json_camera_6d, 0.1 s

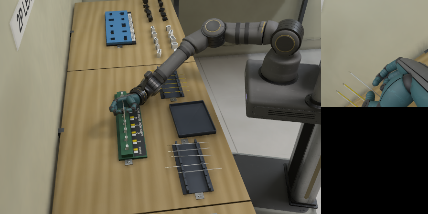R -117 19 1152, 13 51 -85, -99 11 -8, 6, tips 15 26 91, 15 53 92, 5 36 62. Base. Camera 1647, 0 -78 -63
{"arm": {"position": [-0.117, 0.019, 1.152], "rotation": [-0.052, -0.851, -0.522, -0.990, 0.111, -0.082], "gripper": 0.006, "thumb": [0.015, 0.026, 0.091], "index": [0.015, 0.053, 0.092], "middle": [0.005, 0.036, 0.062]}, "base": [0.000, 0.000, 0.000]}

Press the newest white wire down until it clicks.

{"arm": {"position": [-0.117, 0.019, 1.152], "rotation": [-0.053, -0.852, -0.522, -0.990, 0.111, -0.082], "gripper": 0.001, "thumb": [0.015, 0.030, 0.091], "index": [0.015, 0.049, 0.092], "middle": [0.005, 0.036, 0.062]}, "base": [0.000, 0.000, 0.000]}
